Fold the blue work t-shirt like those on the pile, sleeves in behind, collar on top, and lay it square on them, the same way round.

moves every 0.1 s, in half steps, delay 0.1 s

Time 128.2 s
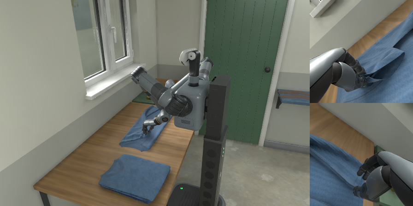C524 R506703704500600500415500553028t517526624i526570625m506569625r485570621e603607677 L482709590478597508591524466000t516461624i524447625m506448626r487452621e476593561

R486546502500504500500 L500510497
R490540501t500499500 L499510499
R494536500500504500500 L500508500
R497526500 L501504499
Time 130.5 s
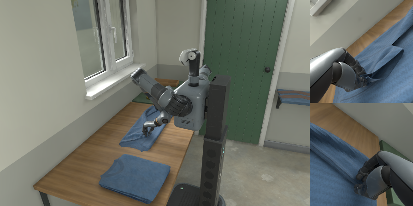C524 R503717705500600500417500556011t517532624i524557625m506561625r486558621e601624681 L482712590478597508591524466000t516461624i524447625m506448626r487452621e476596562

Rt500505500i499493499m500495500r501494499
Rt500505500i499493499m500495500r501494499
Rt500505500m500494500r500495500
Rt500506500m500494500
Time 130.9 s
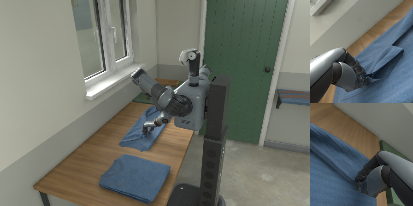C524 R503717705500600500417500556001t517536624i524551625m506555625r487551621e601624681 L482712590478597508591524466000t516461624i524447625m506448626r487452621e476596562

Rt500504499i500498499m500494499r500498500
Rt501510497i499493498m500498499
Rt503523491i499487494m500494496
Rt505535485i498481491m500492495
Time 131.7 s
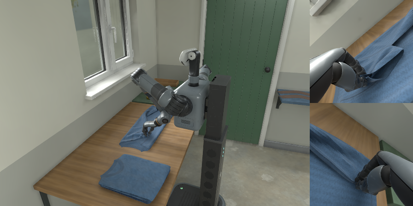C524 R503717705500600500417500556000t516539624i524549625m506550624r487548621e601624681 L482712590478597508591524466000t516461624i524447625m506448626r487452621e476596562

R503496503500498500500
R504492507500494500500
R504490510501492501500
R504492513500492500500
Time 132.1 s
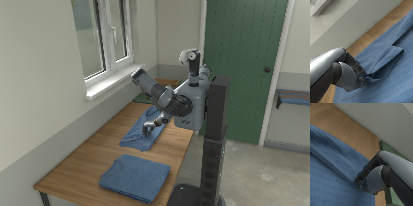C524 R503716706500600500416500555000t515539624i524549625m506550624r487548621e601622681 L482712590478597508591524466000t516461624i524447625m506448626r487452621e476596562

R506494516500490500500
R505496517500488500500
R506500516500490500500
R506500516500490500500
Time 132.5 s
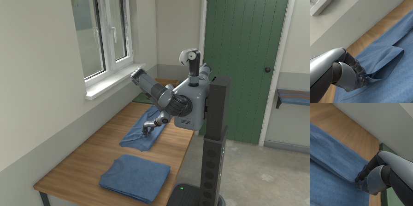C524 R505715709500600500412500548000t515539624i524549625m506550624r487548621e601620681 L482712590478597508591524466000t516461624i524447625m506448626r487452621e476596562

R506500516500490500500
R506500516500490500500
R504502513500492500500
R502502509500494500500
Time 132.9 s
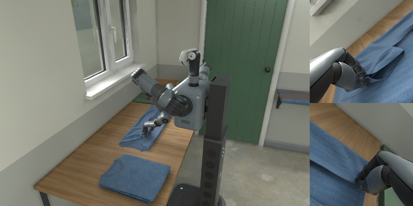C524 R506715712500600500409500541000t515540624i524549624m506550624r487548621e601619681 L482712590478597508591524466000t516461624i524447625m506448626r487452621e476596562

R503502506
hold
hold
hold
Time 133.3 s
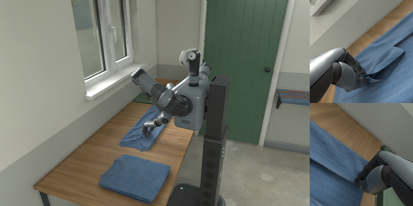C524 R506715714500600500408500538000t515540624i524549624m506550624r487548621e601619681 L482712590478597508591524466000t516461624i524447625m506448626r487452621e476596562

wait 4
Rt506532485i498481491m500492496r500501500 Lt506467484i499518491m500512493r500499500
Rt504517492i500494497m500501498r499508501 Lt504481492i499507496m500502496r499492501
R501498499t502494499i501512501m500511500r498520502 L501500499t502505498i501490499m500490498r499485501
Rt502481500i502521501m500523501r498523501 Lt501518500i502482500m500481499r498478500
Rt502478500i502521500m500520500r499515499 Lt501522500i502481500m500481499
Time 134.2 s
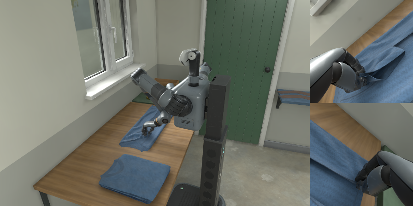C524 R507715714500600500408500538000t516539623i524554625m506556624r486560622e601619681 L482712589478597508591524466002t517461623i524442624m506443625r487442622e476596562

Ri502516499m500514500r499507498 Lr499492499
Rt500494500i501507499m500504500r500504499 Lt500507500i500496500m500495500r499495499
Lt500501500
R500500500
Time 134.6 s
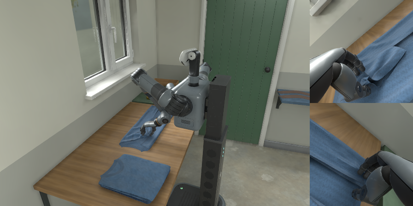C524 R507715714500600500408500538037t517519623i526573624m506573625r485572621e601618681 L482712589478597508591524466038t517481623i526426625m506426624r485429621e476596562

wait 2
R501500499 L501500499
R504498499 L504498499
R504498499 L507498499
R504498499 L507498496
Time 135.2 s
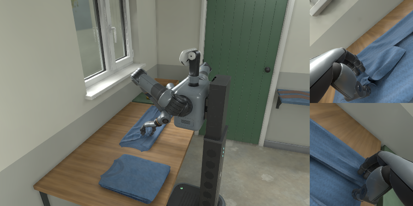C524 R507715714500600500408500538037t517520624i526573624m506573625r485573621e601618681 L483712589478597508591524466037t517480623i526427625m506426625r485427621e476596562

R504498499 L507500496
R504498499 L506500497
hold
R501500499 L501498499
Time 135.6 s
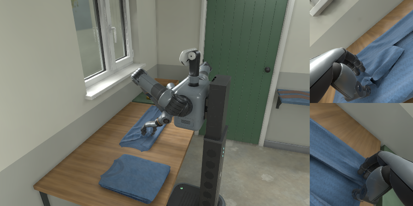C524 R508715714500600500408500538037t517520624i526573624m506573625r485573621e601617680 L484712589478597508591524466037t517480623i526427625m506426625r485427621e476596563

hold
hold
R501484499500494500500 L500496500
R503468500500490500500 L501490499
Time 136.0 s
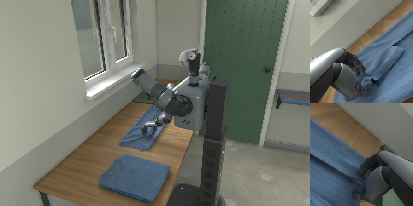C524 R508714713500600500407500538037t517520624i526573624m506573625r485573621e601617680 L484711589478597508591524466037t517480623i526427625m506426625r485427621e477596563

R506454497500484500500 L501482499497500497500
R509446498500478500500 L501474499497500494500
R512446495501472499500 L503468500499500493500
R513452491501466499500 L501464499499500493500
